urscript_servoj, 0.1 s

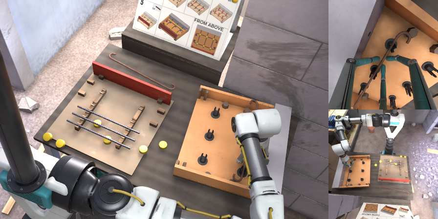R joints 96 89 -94 115 86 -81 -67, 490 -515 57, 12 1 -99, -8 100 0, 21, tips 0 -18 199, 14 8 200, -15 8 200. Torso joints 279. Base. Camera -236 -400 1243, 55 16 -82, 37 -93 6
servoj([1.6822, 1.5449, -1.6405, 2.0157, 1.4933, -1.4064, -1.1694])
rq_move(224)
set_thumb([0.000, -0.018, 0.199])
set_index([0.014, 0.008, 0.200])
set_middle([-0.015, 0.008, 0.200])
set_torso([0.279])
set_base([0.000, 0.000, 0.0000])

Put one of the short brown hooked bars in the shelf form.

servoj([1.6824, 1.5480, -1.6395, 2.0167, 1.4939, -1.4076, -1.1713])
set_index([0.015, 0.008, 0.199])
set_middle([-0.015, 0.009, 0.200])
set_base([0.000, 0.000, -0.0002])
